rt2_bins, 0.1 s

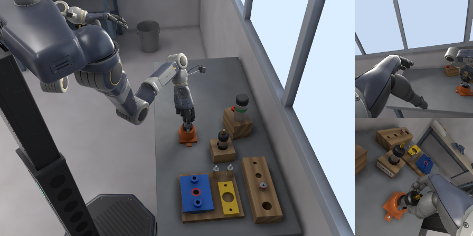R 449 -171 130, 1 0 -100, -50 -87 0, 33, tips 12 23 124, 25 69 125, 5 72 126, -10 43 56, -22 42 51. L 403 231 381, 21 -61 -76, -87 23 -43, 96, tips 15 12 123, 21 -106 124, 4 -106 125, -13 -107 122, -28 -104 102. Base. Camera -222 -862 1085, 47 53 -71, 73 -68 -3

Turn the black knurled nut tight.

0 128 128 128 128 128 128 255 128 128 128 128 128 128 128 128 128 128 128 128 128 128 128 128 128 128 128 128 128 0 128 128 128 128 128 128 128 128 128 128 128 128 128 128 128 128 128 128
